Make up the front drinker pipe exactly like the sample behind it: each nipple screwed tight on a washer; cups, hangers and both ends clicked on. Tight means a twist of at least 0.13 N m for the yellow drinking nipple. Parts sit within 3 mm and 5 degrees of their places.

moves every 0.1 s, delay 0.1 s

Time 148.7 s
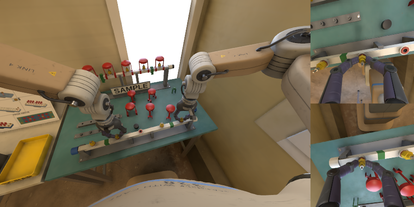C549 R534619327500600500401500517013t500484645i500514646e580526312 L451619304500600500600500490012t500515645i500486646e413512289

R500498498500559500500e498500500 L499499498500561500500e498503500
R500499498500558500500 L499499498500560500500e499502500
R500499499500559500500e500504501 L500499498500561500500
R500498499500554500500 L500499498500557500500
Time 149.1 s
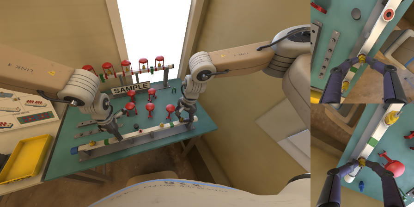C549 R534619327499600500448500585013t500484645i500514646e581527312 L451619304500600500556500417012t500515645i500486646e413511289

R500498498500535500500 L500499499500537500500
R500499498500514500500 L499499499500514500500
hold
hold
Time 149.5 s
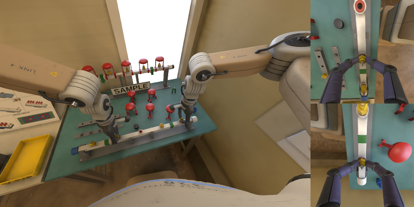C549 R534619327499600500477500597013t500484645i500514646e581529312 L451620304500600500526500403012t500515645i500486646e414511289

Rt500509497i500486495 Lt500491496i500512495
R500498498500498500500t500503499i500495498 L500499499500499500500t500497499i500504499
R500498498500496500500t500499500i500501500 L499499498500497500500t500501500i500499500
R500499498500491500500t500497500i500503500 L499499498500491500500t500503500i500497500
R500499499500472500500t500496500i500503500 L499499498500472500500t500504500i500496500
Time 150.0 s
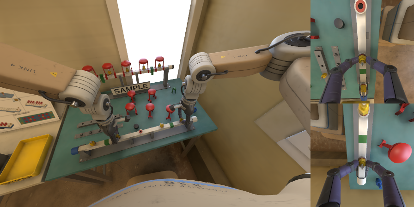C549 R534619327499600500474500597015t500483645i500515646e581529312 L451619304500600500528500404014t500516645i500485646e414511289

R500499499500452500500e495490499 L500499499500452500500
R499498499500441500500t500499500i500502500 L499499499500441500500t500501500
R499498499500440500500i500503500 L499499499500439500500t500501500i500498500
R499498499500440500500t500500501 L500498498501439500500
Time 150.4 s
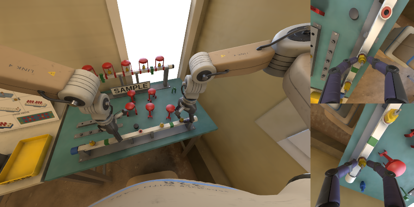C549 R534618327500600500419500558022t500480645i500519646e580524311 L451619304500600500583500444022t500520645i500481646e411514290

R500499499500439500500t500499501 L500499498500439500500
R500498498500439500500e494490499 L500499499500440500500t500501500i500499500
R500499498500438500500 L500499499500439500500
R500499499500438500500 L500499499500438500500e498506501
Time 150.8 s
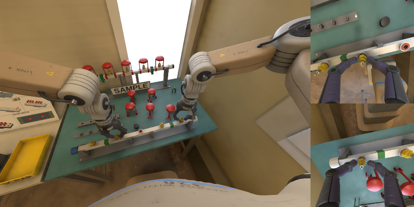C549 R534619327500600500401500487025t500479646i500521647e578522311 L451619304500600500599500516024t500520645i500480646e409517290

R500499499500439500500 L500499499500438500500
R500498499500439500500e493489498 L500499499500439501500
R500498499500438500500e496494499 L500499498500438501500
R500498499500440500500 L499499499500440500500
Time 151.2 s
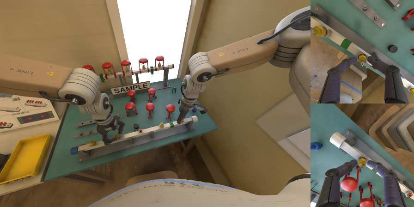C549 R534618327500600500447500415025t500479646i500521647e576517310 L451619304500600500550500586025t500521645i500479646e408520291

R500499498500440500500e500502501 L500499499500440500500
R500499498500439500500 L500498499500439500500
R500499499500439500500e499502501 L500499498500439500500
R500498499500438500500e500504501 L500499499500438500500
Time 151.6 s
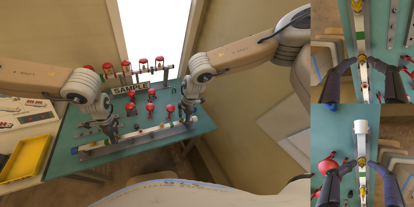C549 R534619327500600500530499405025t500479646i500521647e576517310 L451619304500600500467500594025t500521645i500479646e406524291

R500499499500440500500 L500499499500440500500e501499500
R500499499500439500500e500500500 L500498499500439500500
R500498499500439501500 L500498499500439500500
R500499498500440500500e501502501 L500499498500440500500e501499500
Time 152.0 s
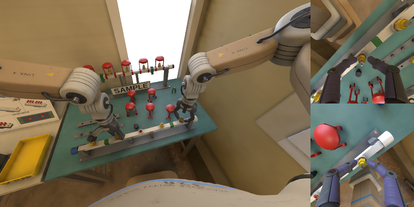C549 R534618327500600500596500473025t500479646i500521647e576517310 L451619304500600500403500525025t500521645i500479646e405526291

R500499499500438500500 L500499499500439500500
R500499499500440500500e499501501 L500499499500440500500e499502499
R500498499500443500500e500503500 L499499499500443500500e499503501
R500498499500463500500 L499499499500463500500
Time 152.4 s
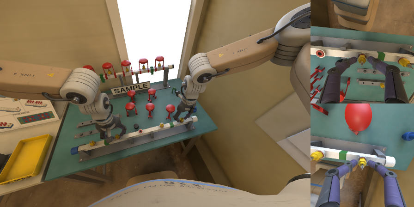C549 R534619327500600500583500556025t500479646i500521647e576517310 L451619304500600500419500442025t500521645i500479646e405526291

L500499499500486500500
hold
hold
L500498498
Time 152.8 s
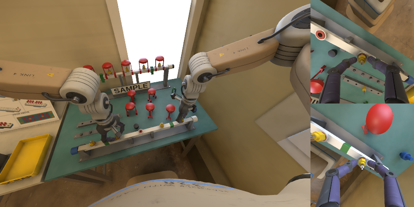C549 R534619327500600500569500573025t500479646i500521647e576517310 L451619304500600500433500425025t500521645i500479646e405526291

hold
R499499498
L500499499
hold
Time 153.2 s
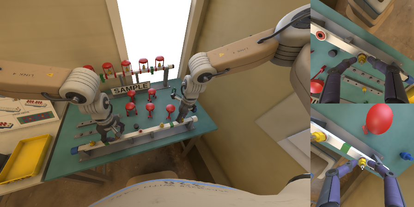C549 R534619327500600500569500573025t500479646i500521647e576517310 L451619304500600500433500426025t500521645i500479646e405526291

hold
Rt500505500i500495500 Lt500497500i500504500
R500499499500501500500 L500499499500501500500
R500499499500504500500t500505500i500495500 L500499499500504500500t500497501i500504501
R500499499500510500500t500505500i500495500 L500499499500510500500t500497500i500504500
